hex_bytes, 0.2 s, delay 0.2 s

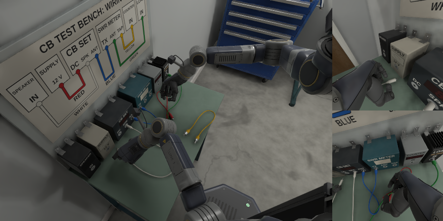R -1 653 540, -21 70 -68, -58 47 66, 12, tips 17 28 106, 17 66 108, 6 43 74, -10 40 66, -21 39 60. L -178 712 335, -38 85 36, 69 0 73, 10, tips 18 -29 106, 18 -65 108, 6 -44 74, -10 -40 66, -21 -39 60. Base. Camera 1602, 0 80 60, 100 1 0

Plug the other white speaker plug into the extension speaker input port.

800800800800800800DEE80080080080080080080080080080080080080080080080E7EA833800800800E58800800800800800800800800800800800800800800800800800800
